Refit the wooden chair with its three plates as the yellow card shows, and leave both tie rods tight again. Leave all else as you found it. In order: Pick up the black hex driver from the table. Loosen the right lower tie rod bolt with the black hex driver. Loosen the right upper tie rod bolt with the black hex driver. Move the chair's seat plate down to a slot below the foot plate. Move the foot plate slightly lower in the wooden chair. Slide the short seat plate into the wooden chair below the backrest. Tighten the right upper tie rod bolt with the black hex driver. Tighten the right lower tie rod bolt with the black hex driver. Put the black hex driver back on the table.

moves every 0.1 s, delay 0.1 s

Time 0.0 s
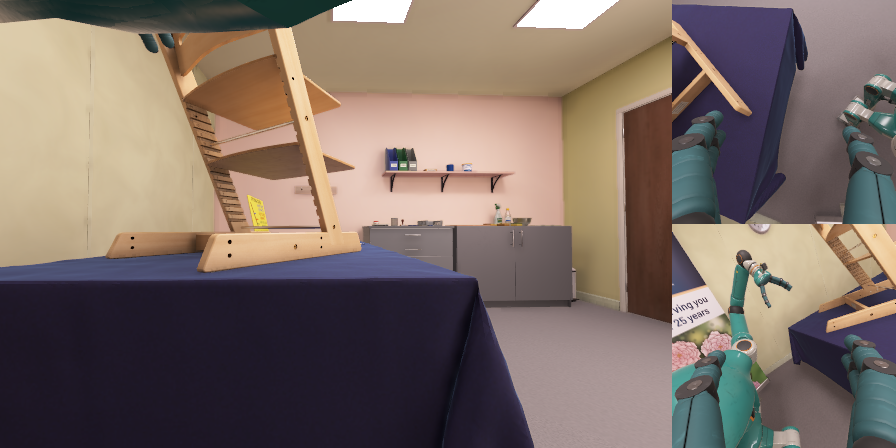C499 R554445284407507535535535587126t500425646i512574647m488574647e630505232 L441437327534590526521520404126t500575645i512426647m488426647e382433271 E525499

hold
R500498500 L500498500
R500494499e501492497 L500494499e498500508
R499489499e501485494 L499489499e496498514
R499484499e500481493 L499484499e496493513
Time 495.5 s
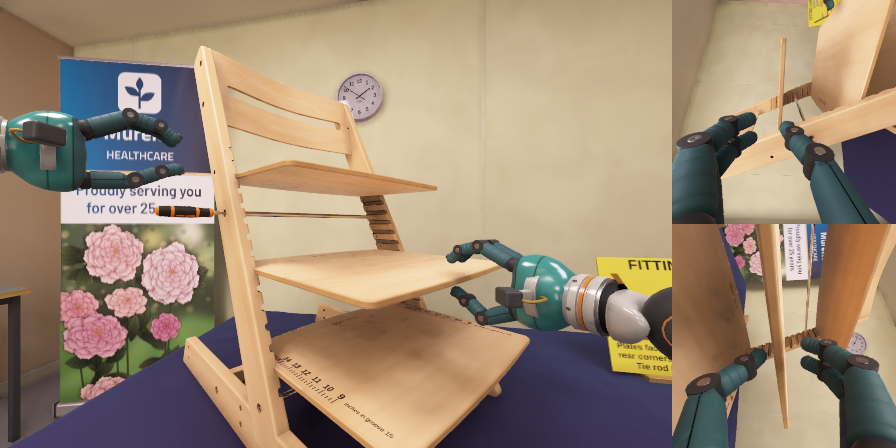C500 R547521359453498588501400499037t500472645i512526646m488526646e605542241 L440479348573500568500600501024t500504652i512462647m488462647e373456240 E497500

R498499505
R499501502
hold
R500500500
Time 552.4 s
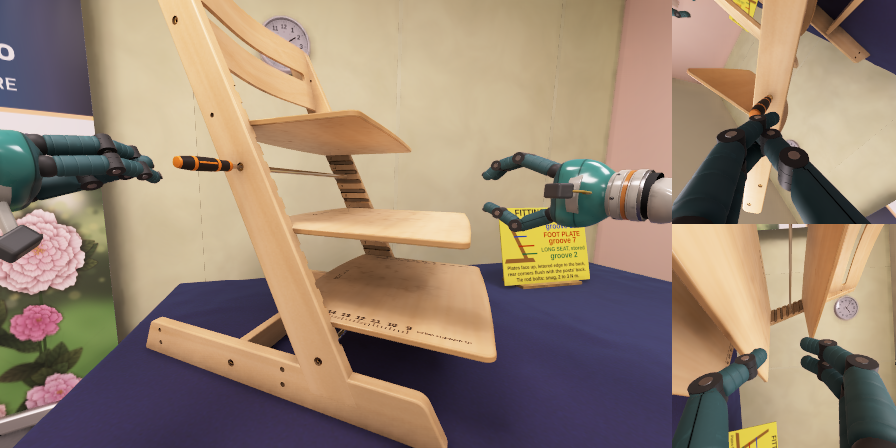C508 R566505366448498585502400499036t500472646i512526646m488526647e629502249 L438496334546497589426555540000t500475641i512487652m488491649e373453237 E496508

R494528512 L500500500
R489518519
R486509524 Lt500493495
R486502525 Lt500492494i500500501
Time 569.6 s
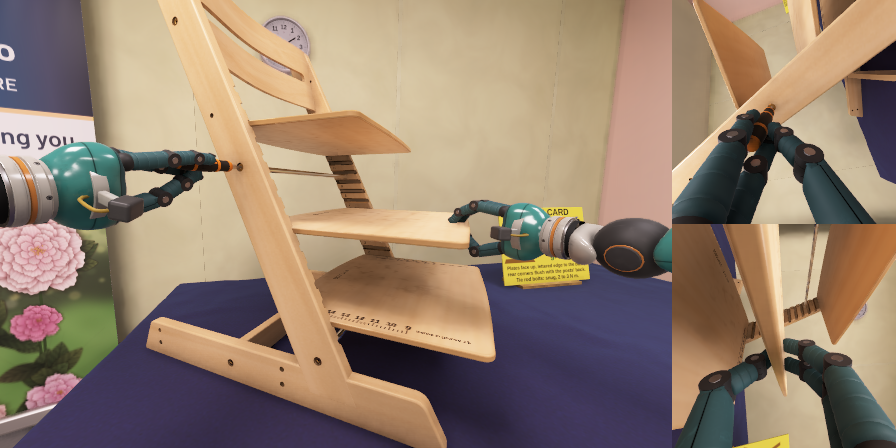C508 R557518381448499586502400499003t500484644i512505646m488505645e616505264 L450498345544494590475595519000t500489647i512464658m488488656e379461249 E496508

L502500503493499487500m500501500
L502501503493500486500m500495501
L502500503494500488500m500494501
L501500504495500491500m500497501
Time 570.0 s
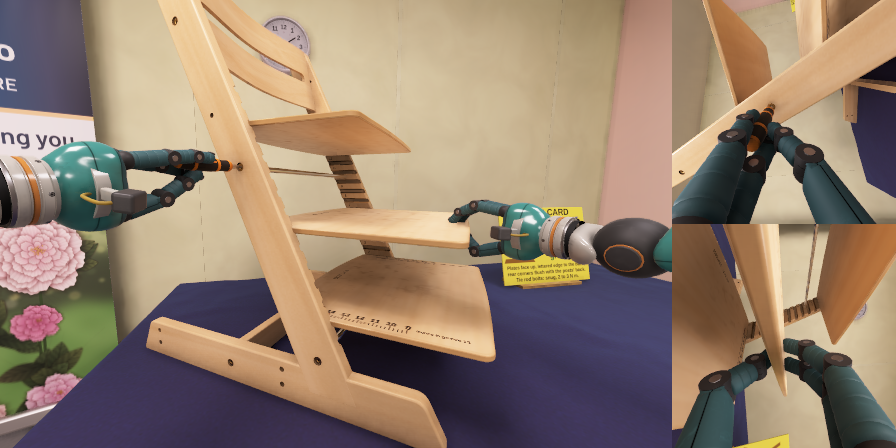C508 R557518381448499586502400499003t500484644i512505646m488505645e616505264 L451498344543494590485598514000t500489647i512464658m488489656e378462249 E496508

L500500504
Lm500497500
L500500504m500492501
L501500504496499493500m500489502
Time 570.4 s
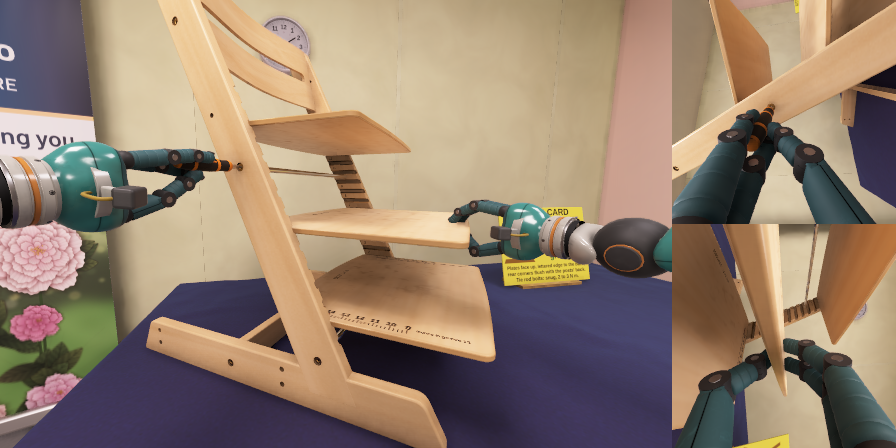C508 R557518381448499586502400499003t500484644i512505646m488505645e616505264 L451498344543494590488599512000t500489647i512463657m488490656e378462249 E496508

L502500503494499489500m500487501e503498503
L502500503493500486500m500485501
L502500503493500486500m500488501
L502500503494499488500m500487501
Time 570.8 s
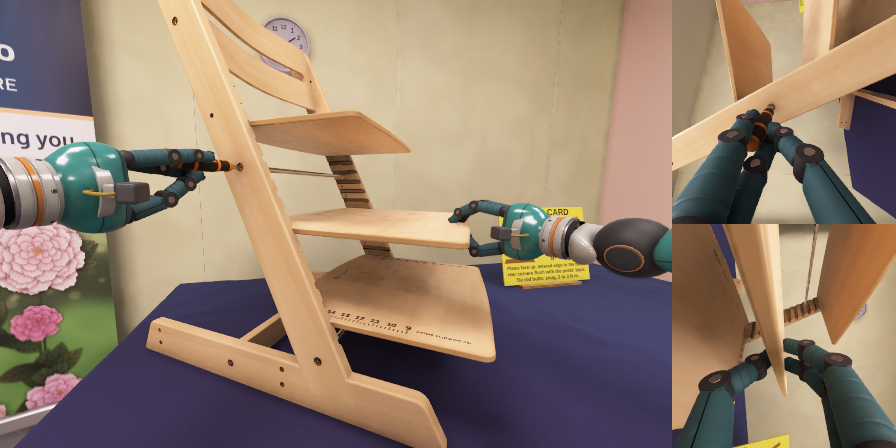C508 R557518381448499586502400499003t500484644i512505646m488505645e616505264 L452498344542494590496600508000t500489647i512464658m488487657e379462250 E496508

hold
L500500504497500494500m500485501
L500500504497500495500
Lm500482501
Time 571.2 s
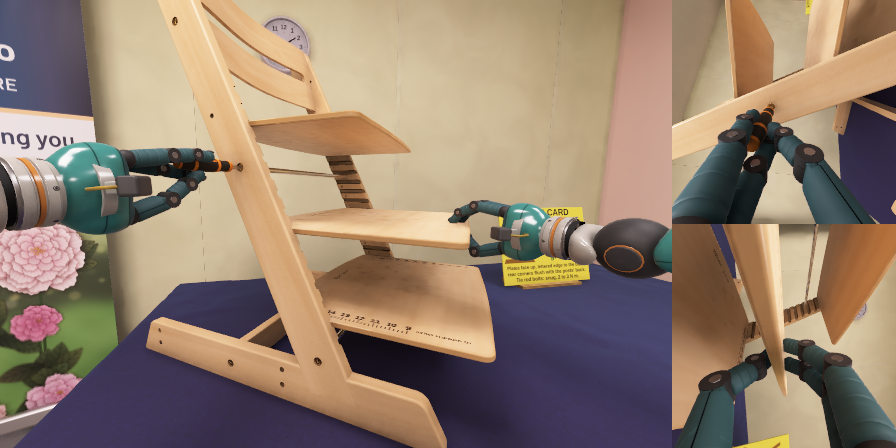C508 R557518381448499586502400499003t500484644i512505646m488505645e616505264 L452498344542494591503600505000t500488647i512463658m488487657e379463250 E496508

Lt500465468m500483501
L501500504496500492500m500482501
L503500503493500485500m500481501
L504499502490499480500
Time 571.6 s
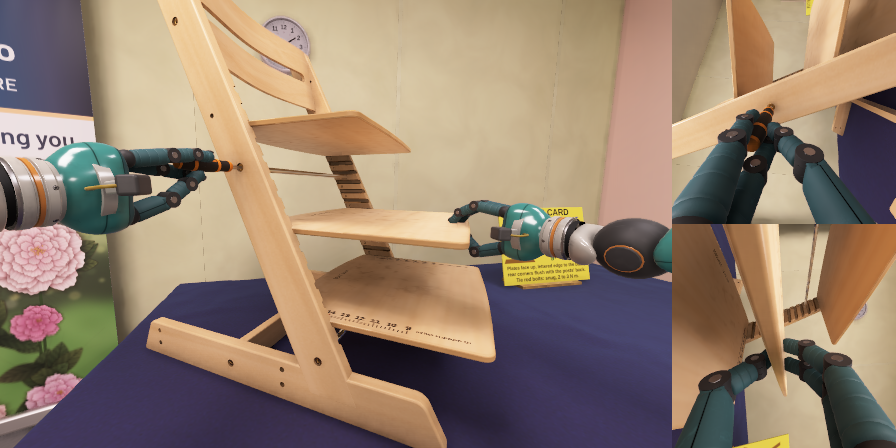C508 R557518381448499586502400499003t500484644i512505646m488505645e616505264 L452498344542494591505600504000t500488647i512463657m488487657e379463250 E496508

L504499502490499479500
L503499503492500482500
hold
hold
